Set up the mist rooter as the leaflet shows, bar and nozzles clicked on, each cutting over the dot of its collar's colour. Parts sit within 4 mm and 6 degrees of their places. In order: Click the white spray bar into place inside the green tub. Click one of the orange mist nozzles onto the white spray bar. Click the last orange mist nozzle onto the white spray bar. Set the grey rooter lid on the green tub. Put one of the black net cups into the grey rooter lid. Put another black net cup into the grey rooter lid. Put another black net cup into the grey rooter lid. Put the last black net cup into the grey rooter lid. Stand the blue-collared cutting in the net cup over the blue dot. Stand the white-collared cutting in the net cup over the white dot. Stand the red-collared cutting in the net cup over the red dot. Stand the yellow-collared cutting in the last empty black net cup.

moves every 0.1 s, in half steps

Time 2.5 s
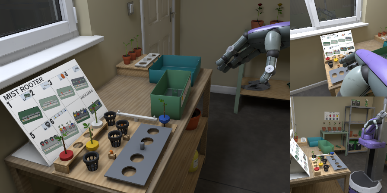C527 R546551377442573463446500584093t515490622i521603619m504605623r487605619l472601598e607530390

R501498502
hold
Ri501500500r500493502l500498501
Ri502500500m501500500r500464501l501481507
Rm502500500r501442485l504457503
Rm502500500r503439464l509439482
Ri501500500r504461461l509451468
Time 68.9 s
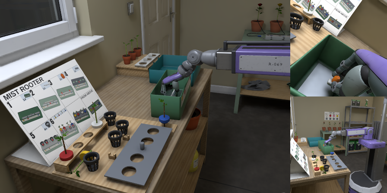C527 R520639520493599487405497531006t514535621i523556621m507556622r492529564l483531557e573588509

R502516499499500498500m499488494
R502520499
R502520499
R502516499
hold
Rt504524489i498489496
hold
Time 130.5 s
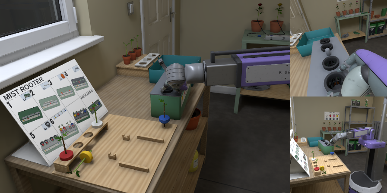C527 R519620511454570554578504562026t514513622i515576623m507533570r492529564l482531557e547585463

Rr499500500l501500500
Rt500499500r500500499
Ri501500500r500500499
Rt500497500i500502500
Rt500494499i500508499m500500505r500500503l500500504
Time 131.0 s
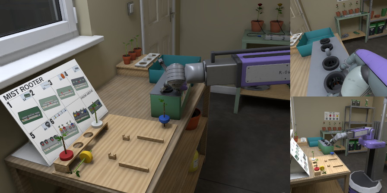C527 R519620511454571554578504562030t514510623i515578623m507533570r492529564l483531556e547585463

Rt501491499i500512499m500501510l500500508
Rm499502511r500501509l500500506
Rt501498500m499503510r499501506l500501509
Rt501502500i500501500m499503507
R502496499t501501500i500499500m500502505r499502506l500502507
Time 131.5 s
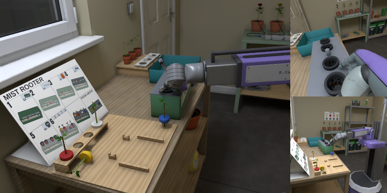C527 R519620511454570554578504562043t515504622i515589622m506536585r491530574l482531567e547585463

R505478491t500504500i500495500m500501503
R510458478501498502500t500504500
R523450453503494501500i500496500
R537458429504490500500t500503500i500497500
R545478413504484500500i500498501
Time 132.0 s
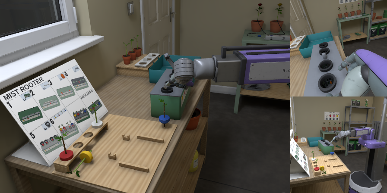C527 R524611500451569553575503566036t515509622i516583622m506536587r491531578l482532570e553578455

R546500406505480502500t500502500
R536522403505478502500t500502500
R520538406504478500500t500499500i500498500
R499556418504478500500t500503500i500493500m500499499r500499498l501500499
R482570438503480501500t500501500i500501500m500500501r500500499l500500501
